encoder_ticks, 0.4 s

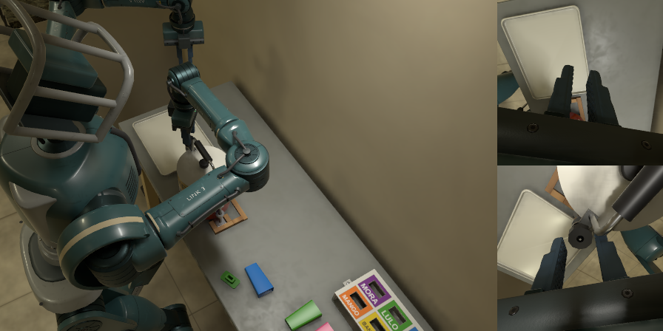R joints 95 -9 -91 89 -85 88 -45, 332 138 209, 0 1 -100, -60 -80 -1, 32. L joints 116 72 -111 105 -81 93 103, 420 380 247, 0 0 -100, 95 -31 0, 16. Torso joints 400. Base. Camera 63 -684 1214, 29 53 -80, 90 -44 4
3133,1951,1016,3065,1082,3051,1537,32,3372,2869,789,3238,1124,3102,3225,16,400,0,0,2048

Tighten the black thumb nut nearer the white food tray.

3115,1950,997,3066,1065,3034,1539,32,3372,2869,789,3238,1124,3102,3225,16,400,0,0,2048
